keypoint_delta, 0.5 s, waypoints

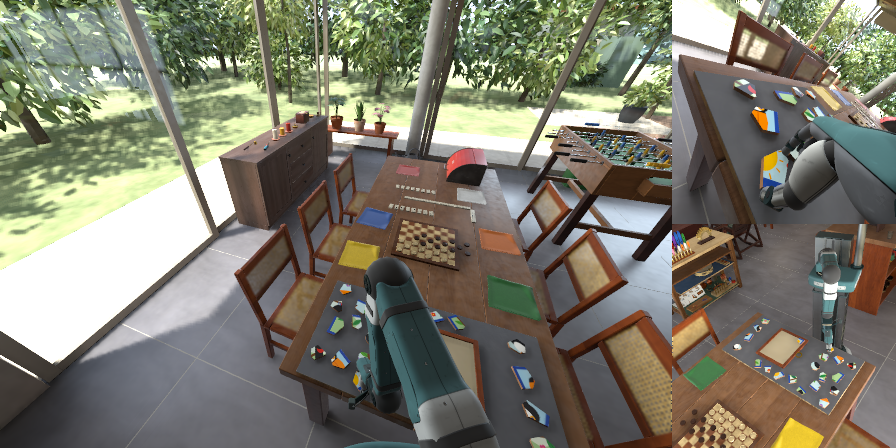R 86 950 351, -9 100 1, -12 -2 99, 33, tips 15 13 124, 16 80 126, 6 44 70. Base. Camera 1744, 0 61 79, 100 0 0

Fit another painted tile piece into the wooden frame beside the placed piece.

R564462492489498514507501484t501511499i501489499m500500494 B500500500
